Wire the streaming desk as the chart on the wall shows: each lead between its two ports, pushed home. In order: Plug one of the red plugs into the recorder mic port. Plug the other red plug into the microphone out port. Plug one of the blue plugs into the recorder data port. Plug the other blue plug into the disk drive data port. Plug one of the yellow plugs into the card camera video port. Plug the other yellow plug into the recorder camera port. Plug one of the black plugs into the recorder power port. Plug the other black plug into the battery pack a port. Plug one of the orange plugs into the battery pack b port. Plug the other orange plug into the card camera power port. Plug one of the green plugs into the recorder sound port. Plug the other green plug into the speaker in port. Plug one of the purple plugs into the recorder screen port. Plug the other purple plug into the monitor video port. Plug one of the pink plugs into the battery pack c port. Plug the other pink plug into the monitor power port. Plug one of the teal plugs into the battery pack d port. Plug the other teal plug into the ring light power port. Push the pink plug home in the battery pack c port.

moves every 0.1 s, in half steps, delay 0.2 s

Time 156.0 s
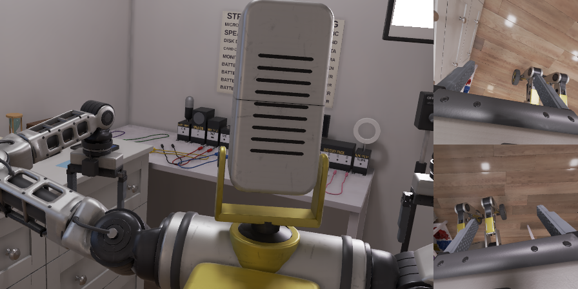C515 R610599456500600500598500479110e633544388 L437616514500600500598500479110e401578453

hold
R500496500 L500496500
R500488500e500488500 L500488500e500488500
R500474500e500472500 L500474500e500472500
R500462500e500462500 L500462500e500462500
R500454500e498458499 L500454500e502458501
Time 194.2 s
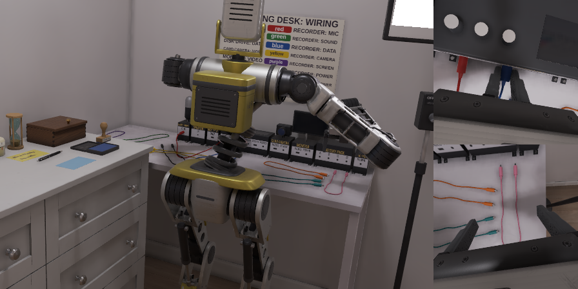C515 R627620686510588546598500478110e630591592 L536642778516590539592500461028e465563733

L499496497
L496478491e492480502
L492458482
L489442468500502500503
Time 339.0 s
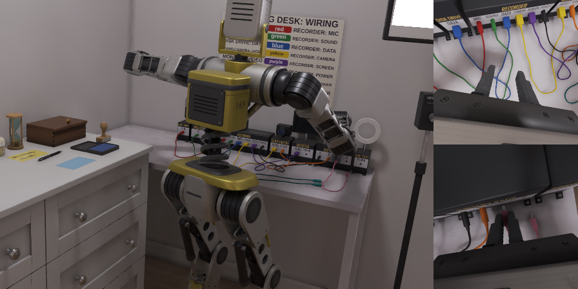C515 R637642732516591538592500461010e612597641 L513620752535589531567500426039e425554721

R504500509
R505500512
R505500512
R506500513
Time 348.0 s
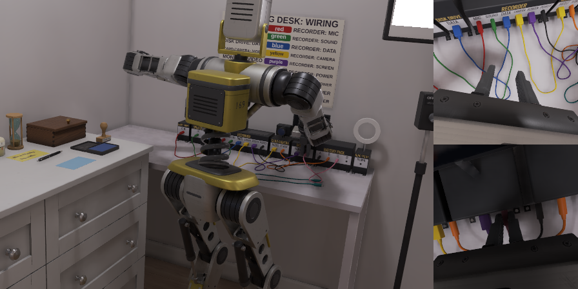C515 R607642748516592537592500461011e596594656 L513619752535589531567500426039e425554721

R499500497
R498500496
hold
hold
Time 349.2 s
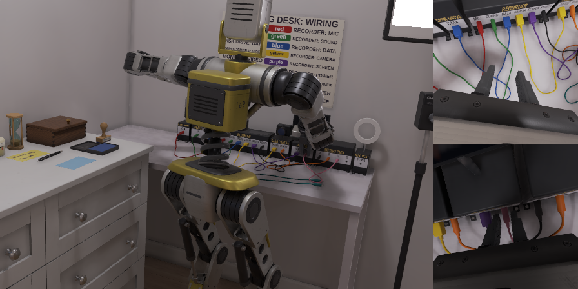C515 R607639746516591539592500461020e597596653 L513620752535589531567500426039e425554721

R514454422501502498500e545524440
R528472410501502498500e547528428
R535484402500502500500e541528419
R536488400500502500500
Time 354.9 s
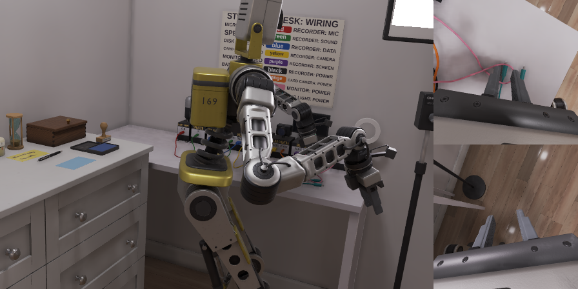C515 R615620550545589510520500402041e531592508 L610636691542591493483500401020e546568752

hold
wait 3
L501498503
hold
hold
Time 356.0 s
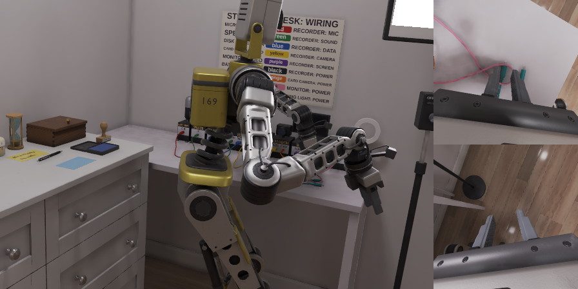C515 R615620550545589510520500402041e531592508 L610638691542590493483500401020e546569752

L498544499
L498532499
L500522500
L500516500
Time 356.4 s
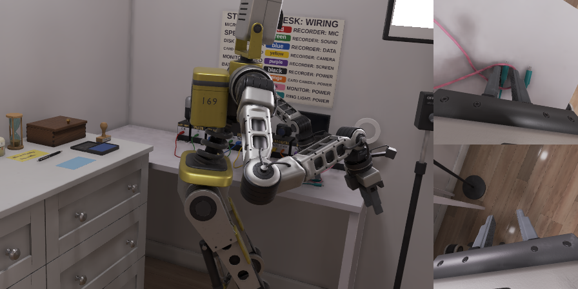C515 R615620550545589510520500402041e531592508 L610648691541591492482500402020e548573750

L500510500
L500506500
hold
hold
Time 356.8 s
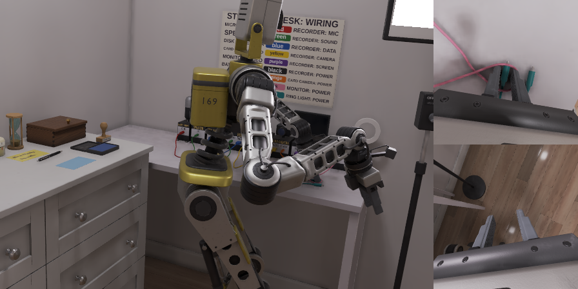C515 R615620550545589510520500402041e531592508 L610651691541591492482500402020e548575750

L500500500500500500490
L500500500500500500490
L500500500500500500494
L500500500500500500494
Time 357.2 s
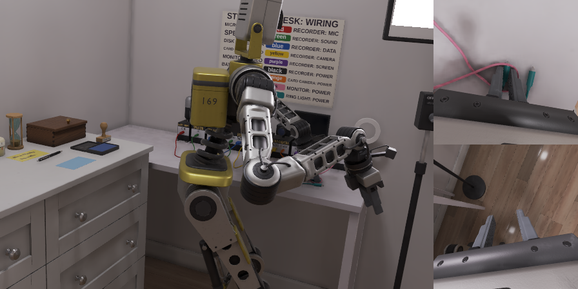C515 R615620550545589510520500402041e531592508 L610652691541591492482500402011e548575749

L500500500500500500494
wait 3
L474494505
L453484509
L456458507
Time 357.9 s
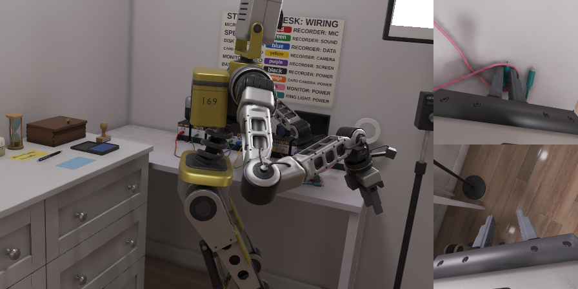C515 R615620550545589510520500402041e531592508 L610652691541591492482500402010e548575749

L475434504
L492434502
L497450501
L501472498
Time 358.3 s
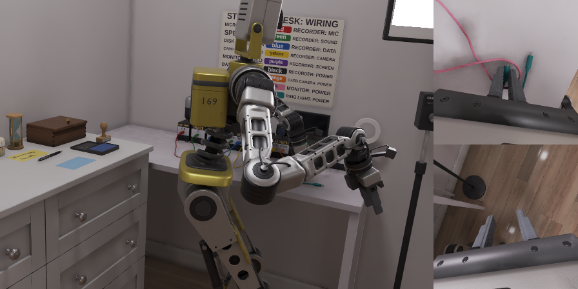C515 R615620550545589510520500402041e531592508 L602643692542591492482500402010e541568753

hold
hold
hold
hold
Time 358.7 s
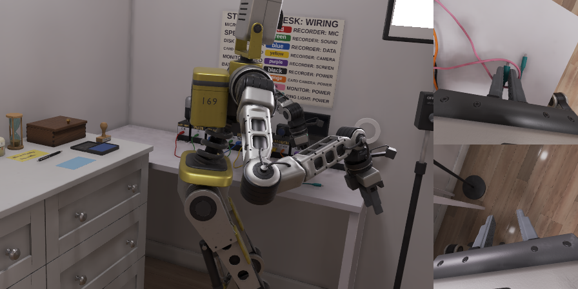C515 R615620550545589510520500402041e531592508 L602636692541591492482500402010e540566754

hold
hold
L500502500
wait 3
L497496501502496515500
L495494501506492529500e537504492
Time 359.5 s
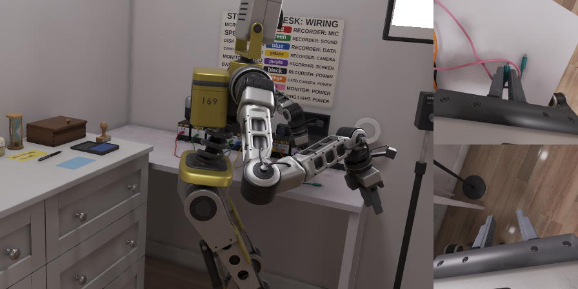C515 R615620550545589510520500402041e531592508 L602636692541591492482500402010e540566754

L493492500505492535500
L492492502505492535500
L492492502505490535500
L493492500503490534500
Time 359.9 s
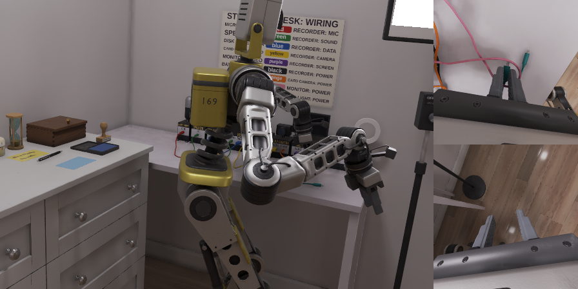C515 R615620550545589510520500402041e531592508 L601635692525597496487500401010e546567752

L493492500503492534500
L490492501503492534500
L491492499501490533500
L491492499500490535500
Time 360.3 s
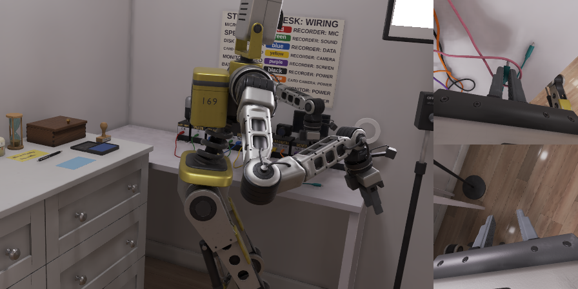C515 R615620550545589510520500402041e531592508 L599633693499600500493500400010e555569749

L491492499500490535500
L491494499500492532500
L492496498499494521500
hold
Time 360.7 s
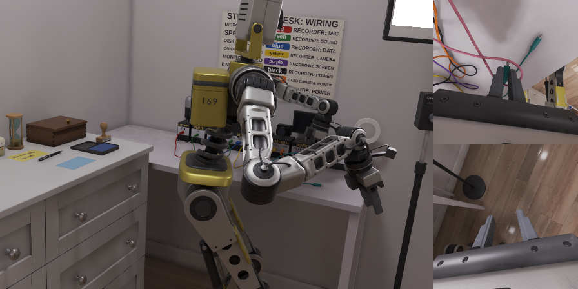C515 R615620550545589510520500402041e531592508 L598632693474597500500500400010e562570745

hold
hold
L497500498500486496500
L497500498501472491500
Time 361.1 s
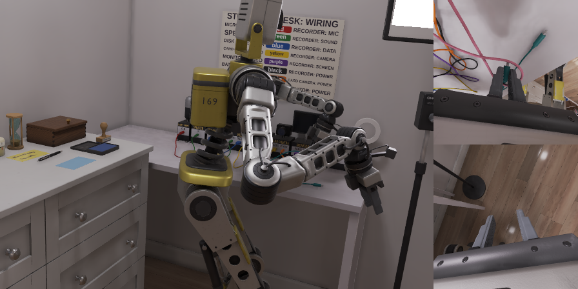C515 R615620550545589510520500402041e531592508 L597631694466594499503500400010e564571743

L495500497501468487500
L495500497501468487500
L493500496503468488500
L495500497504468489500
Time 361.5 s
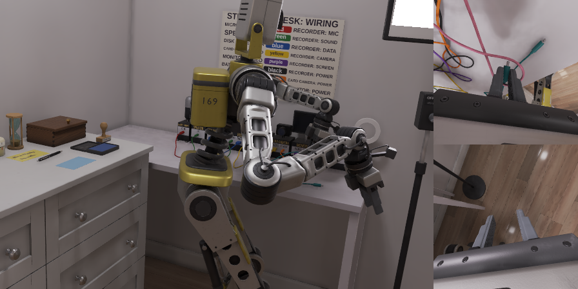C515 R615620550545589510520500402041e531592508 L598631694474596495521500402010e561570746

L495500497504468489500
L493500496504466489500
L493500496504468489500
L495500497507468488500
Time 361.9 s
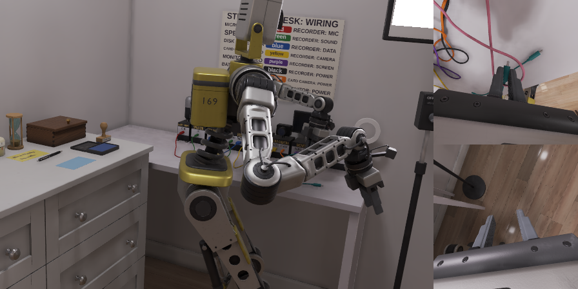C515 R615620550545589510520500402041e531592508 L598631694485599493543501410010e556569748

L497500498509468489500
L495500497509470489500
L495498497512478484500e499492502
L495496497516488481500
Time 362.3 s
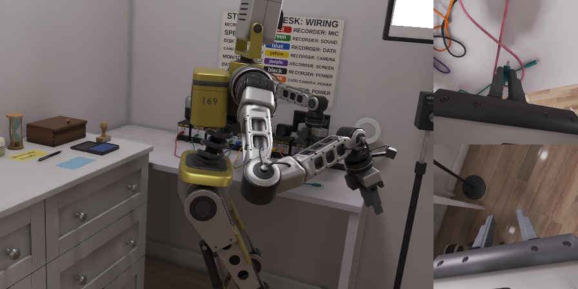C515 R615620550545589510520500402041e531592508 L598631694495600497562501422010e553568750

L500496500519494479500
L500496500520494477500
L500496500520494477500
L500494500521494480500
